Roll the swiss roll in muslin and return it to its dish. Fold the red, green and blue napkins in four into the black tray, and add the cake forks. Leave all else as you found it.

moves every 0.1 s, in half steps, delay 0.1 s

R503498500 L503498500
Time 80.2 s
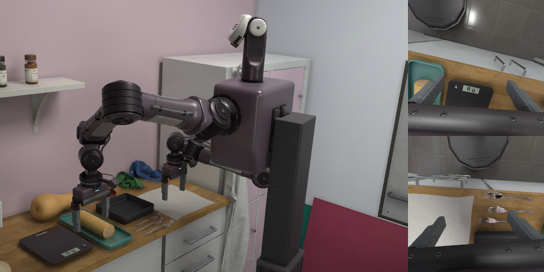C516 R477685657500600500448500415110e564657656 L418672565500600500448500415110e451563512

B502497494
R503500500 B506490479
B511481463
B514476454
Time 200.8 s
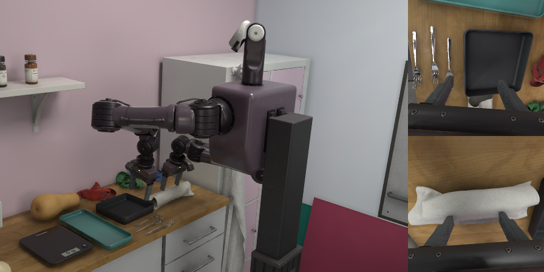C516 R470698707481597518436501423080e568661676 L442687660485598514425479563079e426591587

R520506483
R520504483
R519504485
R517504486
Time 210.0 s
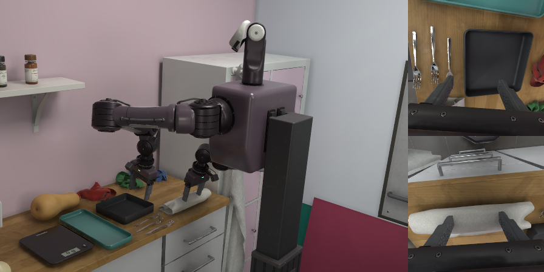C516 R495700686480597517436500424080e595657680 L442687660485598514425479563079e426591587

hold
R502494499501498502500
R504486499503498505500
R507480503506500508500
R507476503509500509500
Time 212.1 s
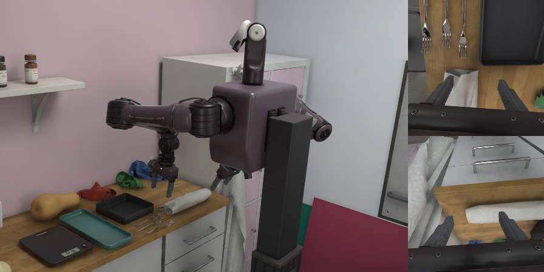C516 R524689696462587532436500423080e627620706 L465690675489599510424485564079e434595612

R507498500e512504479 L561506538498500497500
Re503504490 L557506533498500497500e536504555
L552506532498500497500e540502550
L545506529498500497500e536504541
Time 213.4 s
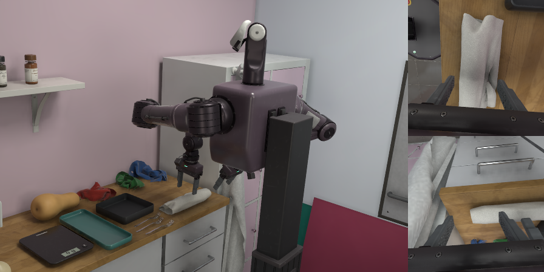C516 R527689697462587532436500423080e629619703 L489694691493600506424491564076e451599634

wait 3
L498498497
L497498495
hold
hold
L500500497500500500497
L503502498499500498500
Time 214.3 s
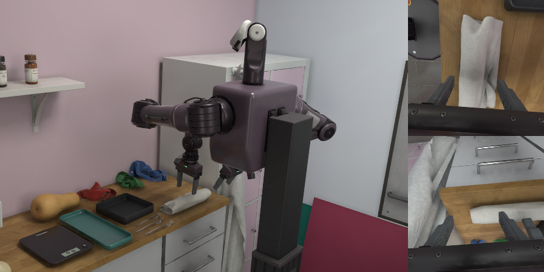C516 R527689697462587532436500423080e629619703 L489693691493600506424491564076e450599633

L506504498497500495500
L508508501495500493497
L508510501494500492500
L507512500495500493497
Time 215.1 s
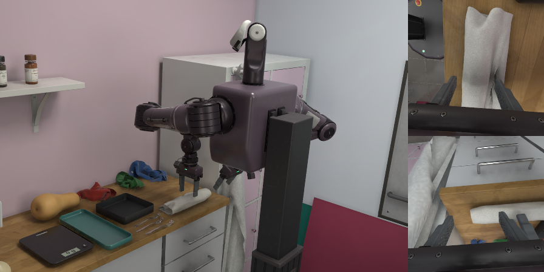C516 R527689697462587532436500423080e629619703 L491698692500600501424500564067e453602635

L500518497
L500520497
L500522497
L500522497
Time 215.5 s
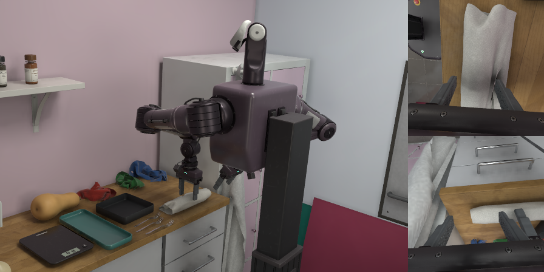C516 R527689697462587532436500423080e629619703 L491702692500600501424500564067e454604635

L500520497
L500518497
L500518497
L500516497
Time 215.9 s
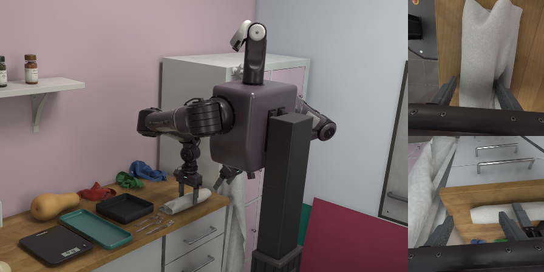C516 R527689697462587532436500423080e629619703 L491707692500600501424500564067e455607635

L500512497
L500508497
L500504497
hold
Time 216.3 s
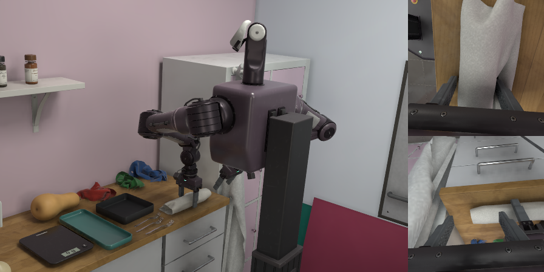C516 R527689697462587532436500423080e629619703 L491710692500600501423500564067e456609635

hold
L499498498500500500497
hold
hold
hold
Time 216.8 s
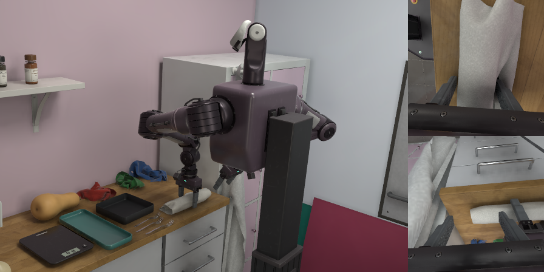C516 R527689697462587532436500423080e629619703 L491711692500600501423500564067e456609635

hold
L500500497500500500497
hold
L502498496500500500497
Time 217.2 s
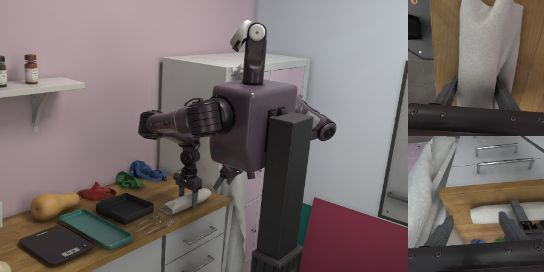C516 R527689697462587532436500423080e629619703 L491711692500600501423500564061e456609635

hold
L500498497500500500497
hold
L499498496500500500497
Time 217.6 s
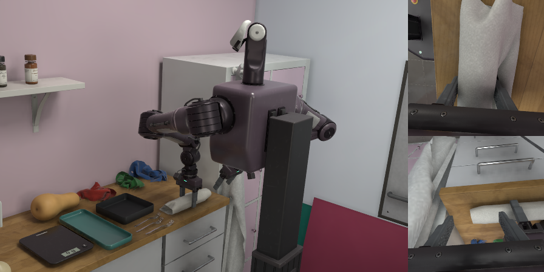C516 R527689697462587532436500423080e629619703 L491711692500600500423500564056e456609635

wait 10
L500496497
L499492498501500502500
L499486498
L500480497501500502500
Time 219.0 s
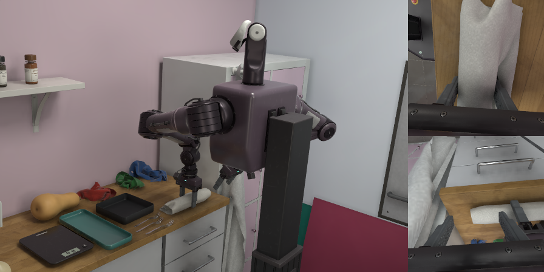C516 R527689697462587532436500423080e629619703 L491710692500600500423500564055e456608635

L500476497502500503500
L500472497
L500472497503500500500e495482503
L499474498503500500500
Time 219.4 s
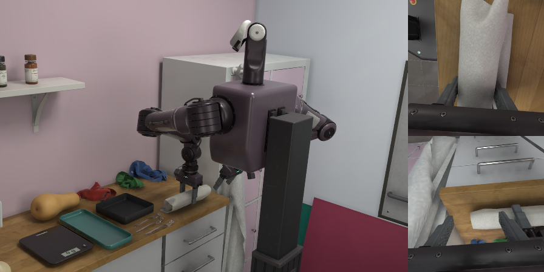C516 R527689697462587532436500423080e629619703 L491705692498600502424498564055e455606635

R501500494 L498472497502500503500
L498470497502500503500
L499468498502500503500
L497464500503500505500
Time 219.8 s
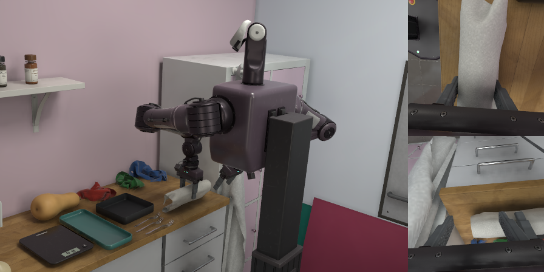C516 R527689697462587532436500423080e629619703 L491699692496600504424495564055e453601635

L497460500503500505500
L497460500505500504500
L496460501505500504500e494464502
L496458501503500505500e501450509
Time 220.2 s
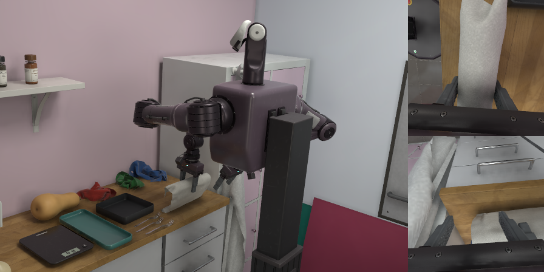C516 R527689697462587532436500423080e629619703 L490692693493600506424491564055e451598634

L496458501503500505500e504448509
L496462501503500505500e502450506
L496464498502500503500e501464502
L496466498502500503500e499474498
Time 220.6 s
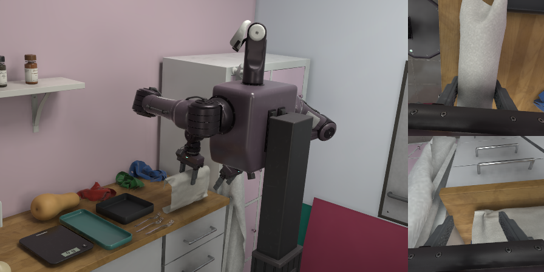C516 R527689697462587532436500423080e629619703 L489683694490599509424486564055e451587636

L496472501502500503500e504476502
L497478500502500503500e503476500
L499482498e503480500
R501498494 L500488497501500502500e503482500
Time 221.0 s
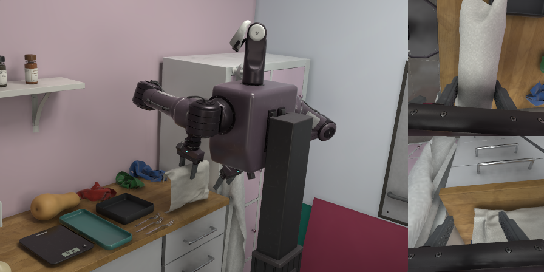C516 R527689697462587532436500423080e629619703 L488677694487599511424483563055e452581636

L500494497e503484500
hold
hold
hold
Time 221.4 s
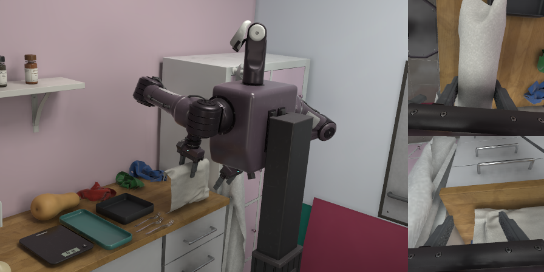C516 R527689697462587532436500423080e629619703 L488676694487598511425483563055e452578636

hold
hold
L497494500
L493490505501500502500
L488484511504500502500
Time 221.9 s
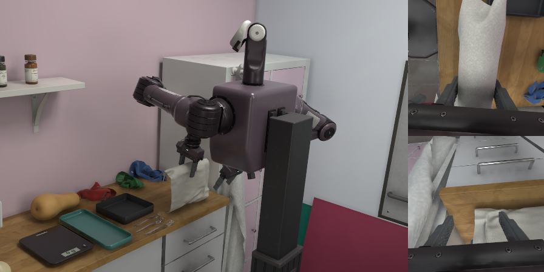C516 R527689697462587532436500423080e629619703 L487675694487598511425482563055e452578636

L483482514504500502500
L480484517502500503500
L477488519502500503500
L473492521502500503500
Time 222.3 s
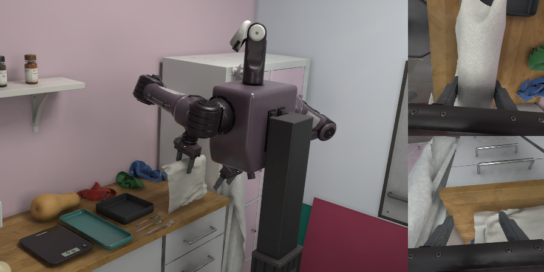C516 R527689697462587532436501423080e629619703 L483672698485598513425480563056e452577636

L468496525
L465498530504500502500
L458498534504500502500
L453498538502500503500
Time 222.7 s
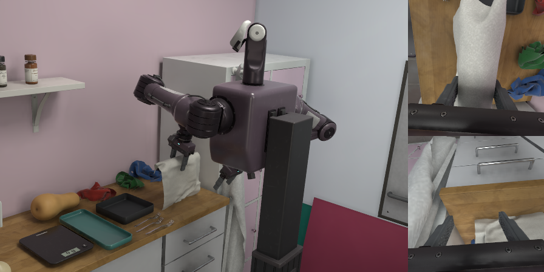C516 R527689697462587532436500423080e629619703 L476672705483597515425477563056e453577636

L452498539
L453496538504500502500e514502512
L455496537e516500513
L459496531
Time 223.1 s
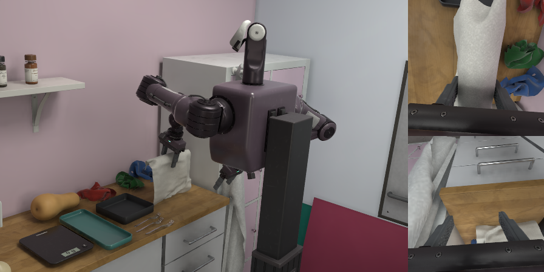C516 R527689697462587532436500423080e629619703 L465672714481597516426475562056e455577638

L465496527501502502500
L475496520
L484498511501500502500
L491502504
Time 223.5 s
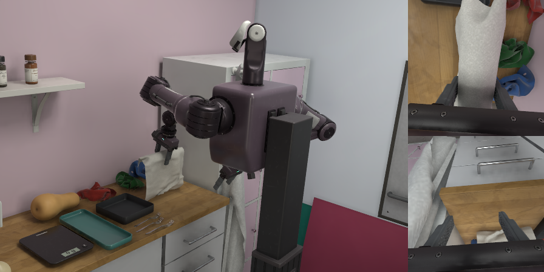C516 R527689697462587532436500423080e629619703 L458672721481597517426475563056e458579640

L497508500
L499514498
L500520497
L500522497499500498500
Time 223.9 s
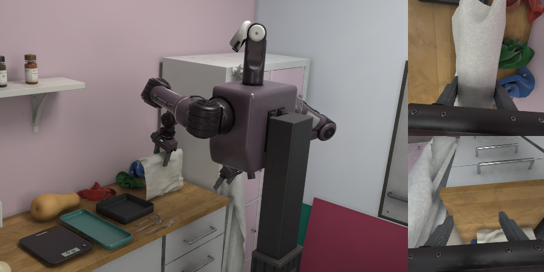C516 R527689697462587532436501423080e629619703 L457675721481597517426474562056e459580641

L499522496
L503520493499500498500
L506518491499500498500
L511518488499500498500
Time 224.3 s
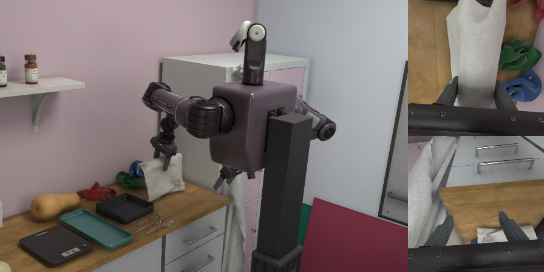C516 R527689697462587532436500423080e629619703 L457680721482597516426476563056e460584642

L516518484498500497500
L519516482
L521516478498500497500
L524518476498500497500
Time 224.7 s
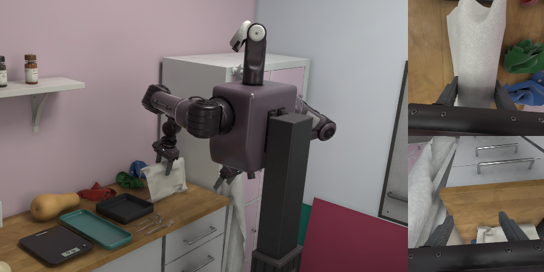C516 R527689697462587532436500423080e629619703 L461685718484598514426478563056e459586642

L526518474498500497500
L528516473498500497500
L528516473498500497500
L528518473498500497500e500506500
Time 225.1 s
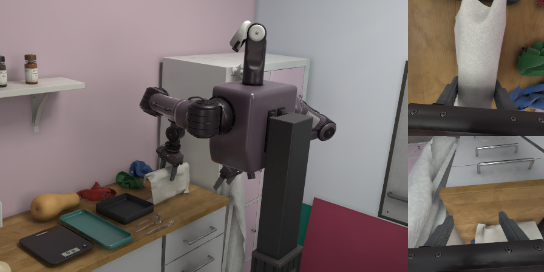C516 R527689697462587532436500423080e629619703 L467689713486598512425482563055e458588641

L526516474498500497500e501504502
L524516476497500495500
L524516476
L526514477498500497500
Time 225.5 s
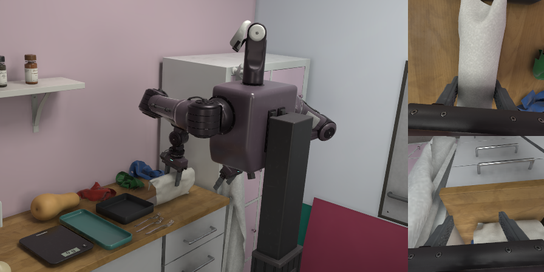C516 R527689697462587532436500423080e629619703 L472693708489599510424485564055e457590640

L523516477497500495500
L524516476497500495500
L526516474497500495500
L526514474495500496500
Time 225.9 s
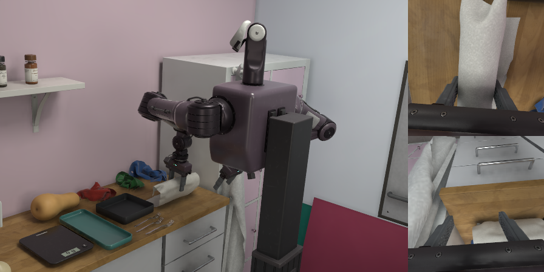C516 R527689697462587532436500423080e629619703 L478697704492599508424489564055e456592639

L526516474494500495500
L527514476495500493500
L524514476497500495500
L523514477497500495500
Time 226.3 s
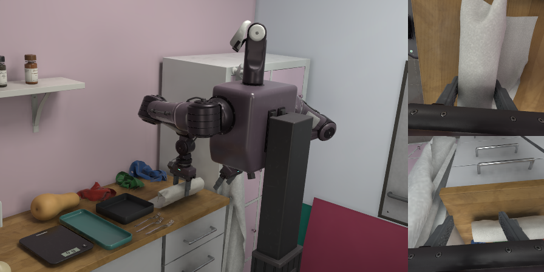C516 R527689697462587532436500423080e629619703 L484701699496600504424495564055e456595639

L521514478497500495500
L519512482498500497500
L514512485498500497500
L510510490
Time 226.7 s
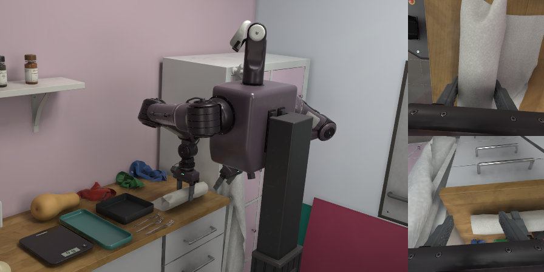C516 R527689697462587532436500423080e629619703 L488705695500600501424499565055e457599638

L507510493e508502504
L504510495
L500510497
L499508498
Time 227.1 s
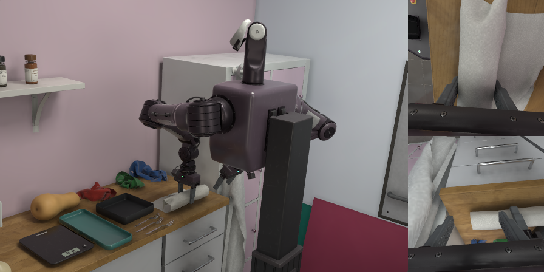C516 R527689697462587532436500423080e629619703 L489708694500600501424500564055e458600639

L497508500
L497508500
L499506498
L499502498
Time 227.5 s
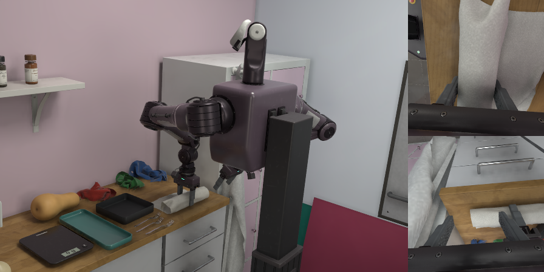C516 R527689697462587532436500423080e629619703 L489710695500600501424500564055e458601639

L499500498
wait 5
L500500497500500500515
hold
hold
hold
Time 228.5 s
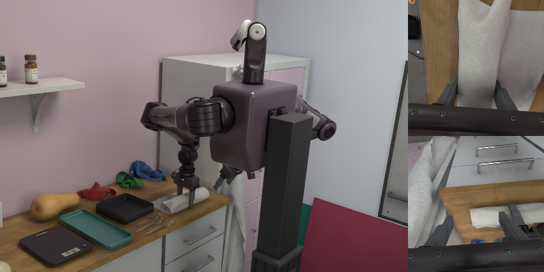C516 R527689697462587532436500423080e629619703 L489711695500600500424500565055e459602639

hold
hold
L499494496
L499486496501500502500
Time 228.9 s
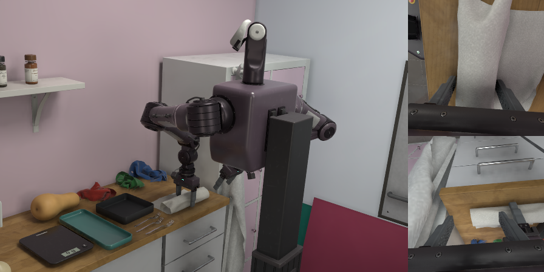C516 R527689697462587532436500423080e629619703 L489711695500600500424500565070e458601639

L499478498502500503500
L499468498505500504500
L498458497506500505500
L497452495506500508500
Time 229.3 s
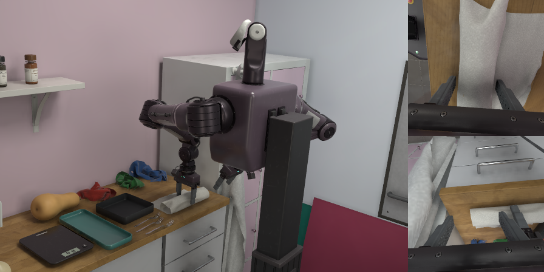C516 R527689697462587532436500423080e629619703 L488706695498600502424497564070e457599639

L496452498506500508500
L496454498507500507500e492468499
L497460495505500507500
L497468495503500505500
